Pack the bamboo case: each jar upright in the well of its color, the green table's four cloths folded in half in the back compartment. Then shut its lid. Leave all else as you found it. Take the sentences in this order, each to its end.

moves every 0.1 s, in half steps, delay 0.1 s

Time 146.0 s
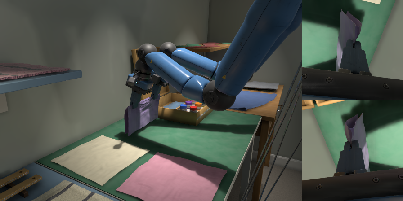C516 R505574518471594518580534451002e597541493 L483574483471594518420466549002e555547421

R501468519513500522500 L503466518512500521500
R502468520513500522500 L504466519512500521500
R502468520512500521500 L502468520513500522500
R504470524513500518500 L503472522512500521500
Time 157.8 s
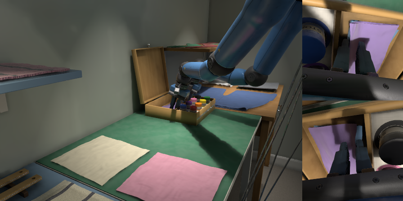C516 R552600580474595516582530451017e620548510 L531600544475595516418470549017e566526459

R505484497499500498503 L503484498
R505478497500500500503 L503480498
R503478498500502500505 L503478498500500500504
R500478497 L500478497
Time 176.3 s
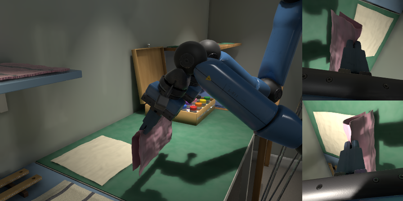C516 R515565434453585523577552463002e606552454 L498565397454586523423448537002e591555363

L499500503498500501500 B508481461
R501500508 B511474447
B512470441
L501498506 B512470441
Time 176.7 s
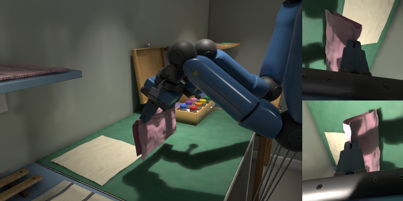C516 R519565457456585529572552454002e610552463 L497565423457586528428448546002e586555375

B510474449
B507482463
B503492481
hold
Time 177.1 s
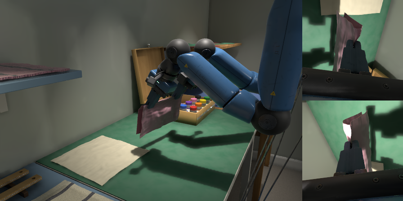C516 R528565485460585534564552444002e619552478 L501565454461586533435449556002e581555395

hold
hold
hold
hold
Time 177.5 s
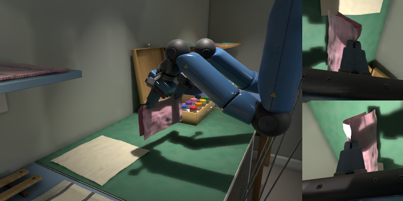C516 R527565482461585535564553445002e620552478 L500565452461586534435448556002e581555395

hold
hold
hold
hold
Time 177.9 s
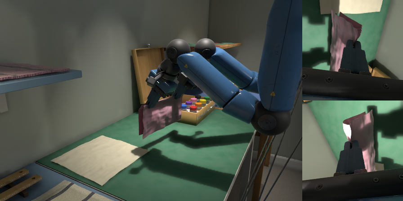C516 R527565484460585534564552444002e620552478 L500565453461586534435448556002e581555395

hold
hold
hold
hold
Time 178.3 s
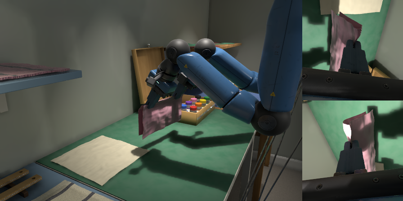C516 R527565483460585534564552444002e620552478 L500565453461586534435448556002e581555395

hold
hold
hold
hold
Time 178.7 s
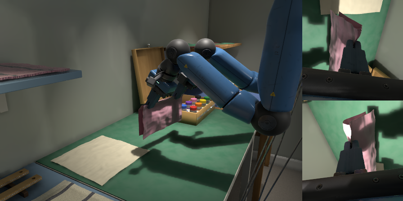C516 R527565483460585535564552444002e620552478 L500565452461586534435448556002e581555395

R497498507 L499498506
R493498515 L496496512501500502500
R488498525501498502500 L490496521502498503500
R482496534502496503500 L486494532503496505500
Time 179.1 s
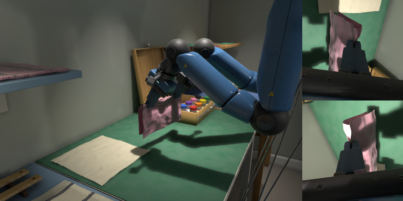C516 R526565485460585534564553444002e619552478 L500565454460585534435448556002e580555396

R477492545503494505500 L482492541503494505500
R473490553503494505500 L481492547503494505500
R473492555503494505500 L480492548505494507500
R473492555505494507500 L480492548506494505500
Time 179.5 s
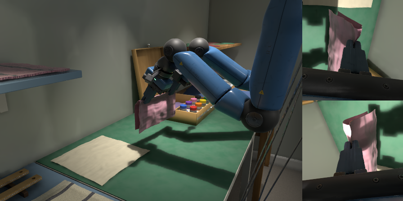C516 R521563496456583534565556448002e618551481 L496563464456583534435444551002e576555399

R473492553505494507500 L480492548505494504500
R473492553505494507500 L479490546503494505500
R471490554505494507500 L480492548505494507500
R471490554505494507500 L480492548505494507500
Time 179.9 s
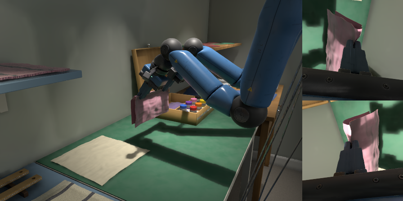C516 R515562506452580534565559453002e615551484 L491562473452581535435441547002e570554405

R474492554503494505500 L480490548503494505500
R474492554503494505500 L481490547503494505500
R477492552505494507500 L484492547505494507500
R485494552505494507500 L490494548505494507500
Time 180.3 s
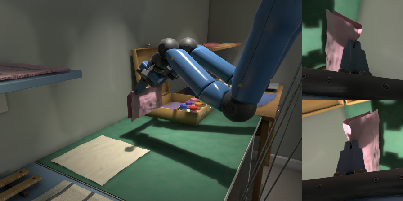C516 R508560520446577534565564458002e612549488 L487560485447577535435436542002e566552412

R495494552503496505500 L500496549503496505500
R505496553503498505500 L510496549503498505500
R516498552503500505500 L518498551503498505500
R524498552503500505500 L522500550502500506500
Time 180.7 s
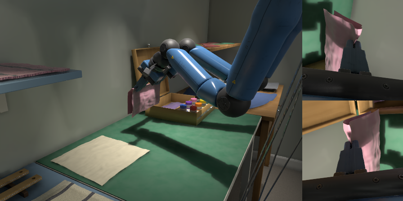C516 R508559531442574534564567462002e611549492 L487559496443574535436433538002e564550418

R525500551503500505500 L525500551502500506500
R525502551503500505500 L525498551503500505500
R524500552503502505500 L522500550503500505500
R524500552503502505500 L522500550503500505500
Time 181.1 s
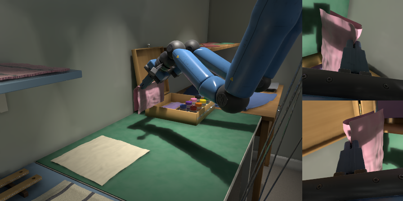C516 R513559543440571536561570463002e616550494 L492559508440571536439430537002e565549423

R525500551503500505500 L524500552503500505500
R525500551503500505500 L525500551502500503500
R525500551503500505500 L525500551502500503500
R524500552503500505500 L525500551503500505500
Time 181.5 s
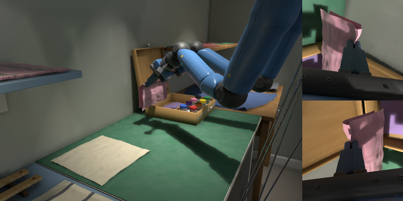C516 R519560554437568537558573465002e619551496 L497559519437569537441427535002e566547428

R525500553503500505500 L525500551503500505500
R525500551503502505500 L525500551503502505500
R525500551503502505500 L524498552503502505500
R525500551503500505500 L522500550503500505500
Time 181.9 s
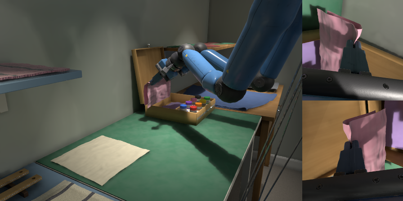C516 R523560564435565539556576466002e622551498 L502560529435566539444425534002e567544435

R524500552 L524500549503500505500
R524500552502500503500 L525500551
R523502547503500505500 L523502547502500503500
R518504544 L518504544502500503500
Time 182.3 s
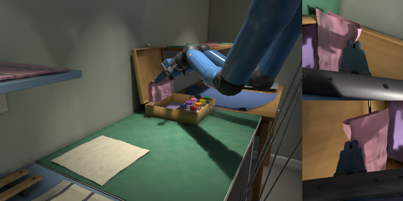C516 R529560577433562540553578468002e623551502 L508560542433563540446422532002e568540442

R512508535 L511508534
R507512527 L505512525
R499516520 L498516518
R495520513 L495520513
